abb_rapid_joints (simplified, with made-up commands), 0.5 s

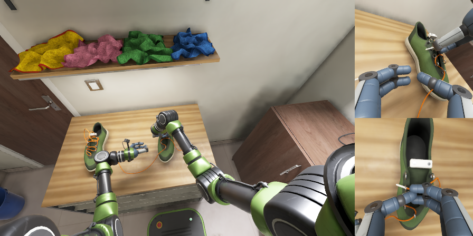R joints -23 17 84 26 -82 104, 577 7 985, 21 -15 -97, 7 -98 16, 0, tips 0 -3 128, 12 1 130, -12 0 130. L joints 15 0 79 82 -96 28, 533 122 972, 58 -64 -50, -49 -77 41, 10, tips 0 14 129, 12 -13 131, -12 -13 131. Torso joints 788. Base. Camera 107 -10 1785, 59 -9 -80, -15 -99 0
T_ROB_R: MoveAbsJ [-22.7,17.4,84.1,26.1,-82.4,104.4], v10, fine, tool0;
T_ROB_R: g_MoveTo 0.0;
T_ROB_R: Set_thumb [0.0,-3.3,127.8];
T_ROB_R: Set_index [11.5,1.1,130.3];
T_ROB_R: Set_middle [-11.5,0.3,130.1];
T_ROB_L: MoveAbsJ [15.4,0.1,79.3,81.9,-96.4,28.1], v10, fine, tool0;
T_ROB_L: g_MoveTo 10.3;
T_ROB_L: Set_thumb [0.0,14.3,129.5];
T_ROB_L: Set_index [11.5,-13.4,130.9];
T_ROB_L: Set_middle [-11.5,-12.8,130.7];
Set_torso [787.7];
Set_base [0.0,0.0,0.0];

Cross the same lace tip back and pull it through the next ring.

T_ROB_R: MoveAbsJ [-22.7,17.2,84.6,26.1,-82.7,104.5], v10, fine, tool0;
T_ROB_R: Set_thumb [0.0,-8.4,128.7];
T_ROB_R: Set_index [11.5,7.1,130.3];
T_ROB_R: Set_middle [-11.5,7.3,130.1];
T_ROB_L: Set_thumb [0.0,14.3,129.2];
T_ROB_L: Set_index [11.5,-12.8,130.5];
T_ROB_L: Set_middle [-11.5,-13.0,130.4];
Set_base [-0.2,0.0,0.0];
